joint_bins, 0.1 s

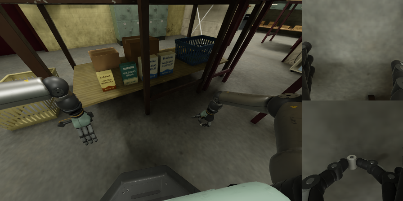R joints 86 56 -123 69 -52 11 85, 539 -509 47, 4 2 -100, 93 37 5, 10, tips 0 -15 144, 23 86 142, 0 13 146, -23 81 144. L joints 111 50 -119 110 -73 8 -17, 496 283 238, 1 0 -100, 97 26 1, 126, tips 0 76 145, 23 -74 147, 0 -74 147, -23 -74 147. Torso joints 31. Base. Camera 135 -15 763, 72 -12 -69, -16 -99 0

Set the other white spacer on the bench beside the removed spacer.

128 128 128 128 128 128 128 0 128 128 128 128 128 128 128 128 128 128 128 128 128 128 128 128 128 128 128 255 128 128 128 128 128 128 128 128 128 128 128 128 128 121 143 128
